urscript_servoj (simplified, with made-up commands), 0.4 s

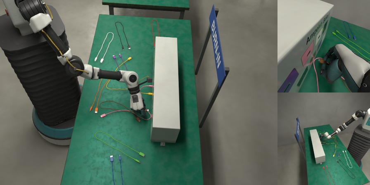R joints 13 32 54 -13 -66 127, 386 -649 34, 34 -21 -92, -52 -86 0, 0, tips 16 38 105, 18 59 107, 6 45 62, -10 43 55, -22 42 51. Torso joints 439. Base. Camera -49 -1307 1344, 29 50 -82, 88 -47 3
servoj([0.2261, 0.5567, 0.9406, -0.2330, -1.1551, 2.2204])
rq_move(255)
set_thumb([0.016, 0.038, 0.105])
set_index([0.018, 0.059, 0.107])
set_middle([0.006, 0.045, 0.062])
set_ring([-0.010, 0.043, 0.055])
set_little([-0.022, 0.042, 0.051])
set_torso([0.439])
set_base([0.000, 0.000, 0.0000])

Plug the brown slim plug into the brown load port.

servoj([0.3539, 0.5221, 0.7569, -0.3194, -1.1211, 2.2687])
set_thumb([0.018, 0.048, 0.099])
set_index([0.020, 0.047, 0.101])
set_ring([-0.011, 0.043, 0.055])
set_base([0.000, 0.000, -0.0002])
